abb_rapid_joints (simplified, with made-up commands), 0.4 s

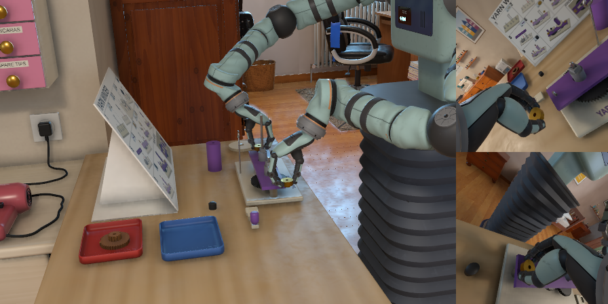R joints 66 37 -80 69 142 -92 -83, 427 -123 62, 0 0 -100, -83 56 0, 18, tips 13 22 105, 21 51 105, 5 53 105. L joints 31 39 -54 116 41 -101 104, 420 141 70, 0 0 -100, -99 -10 0, 18, tips 12 -21 104, 20 -52 105, 5 -53 105. Torso joints 311. Base. Camera 667 1201 529, -11 -94 -34, -99 14 -6
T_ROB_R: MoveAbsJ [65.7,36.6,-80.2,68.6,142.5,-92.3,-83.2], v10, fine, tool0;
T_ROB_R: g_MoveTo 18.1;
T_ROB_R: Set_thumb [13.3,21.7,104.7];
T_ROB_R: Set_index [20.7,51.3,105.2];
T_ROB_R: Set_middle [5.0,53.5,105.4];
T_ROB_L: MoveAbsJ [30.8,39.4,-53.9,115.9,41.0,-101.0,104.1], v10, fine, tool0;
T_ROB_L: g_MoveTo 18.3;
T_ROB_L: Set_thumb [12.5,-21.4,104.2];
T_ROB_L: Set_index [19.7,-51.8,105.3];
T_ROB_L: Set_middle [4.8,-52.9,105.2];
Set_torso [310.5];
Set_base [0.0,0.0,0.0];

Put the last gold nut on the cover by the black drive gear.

T_ROB_R: MoveAbsJ [65.7,36.6,-80.2,68.7,142.4,-92.2,-83.1], v10, fine, tool0;
T_ROB_R: g_MoveTo 3.0;
T_ROB_R: Set_thumb [15.2,35.9,100.7];
T_ROB_R: Set_index [19.8,47.0,103.9];
T_ROB_R: Set_middle [5.3,45.7,102.3];
T_ROB_L: MoveAbsJ [32.6,21.6,-48.4,107.5,44.2,-126.4,122.3], v200, fine, tool0;
T_ROB_L: g_MoveTo 3.6;
T_ROB_L: Set_thumb [14.7,-40.0,98.6];
T_ROB_L: Set_index [18.2,-42.3,102.2];
T_ROB_L: Set_middle [4.6,-44.3,101.9];
